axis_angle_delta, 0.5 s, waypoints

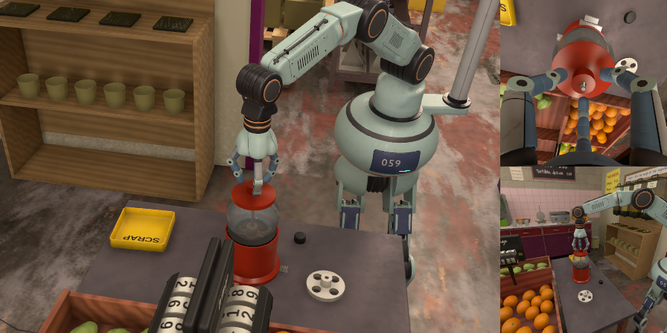R 453 -453 1025, 0 0 -100, 41 91 0, 50, tips 0 -34 146, 29 17 146, -28 16 146. Camera 1507 -501 1786, -83 3 -56, 1 100 3

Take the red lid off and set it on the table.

position: 0.0 0.0 -0.4; rotation: -0.68 -0.73 0.07 0.2; gripper: 4.2; thumb: 0.0 0.4 0.0; index: -0.4 -0.2 0.0; middle: 0.4 -0.2 0.0
